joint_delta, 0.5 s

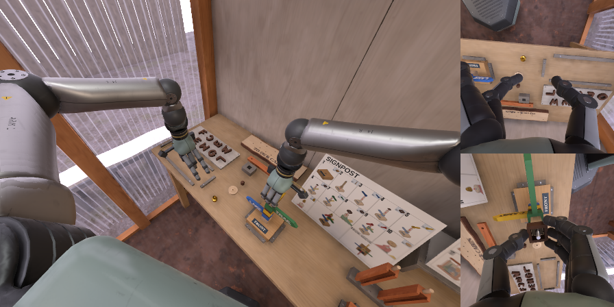R joints 96 8 -112 88 -68 10 15, 506 2 239, -6 3 -100, -90 42 7, 29, tips 0 -23 145, 23 18 145, 0 24 147, -23 19 146. L joints 106 60 -117 102 -75 7 17, 502 370 282, -2 -3 -100, 40 91 -4, 48, tips 0 34 145, 23 -102 129, 0 -32 147, -23 -102 129. Torso joints 927. Base. Camera 131 32 834, 64 26 -73, 37 -93 0

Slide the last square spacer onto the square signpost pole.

R488497494492508491495485t500510497i500499500m500489496r500499500 L500500500500500500500501t500501500i500500500m500500500r500500500 B500500500
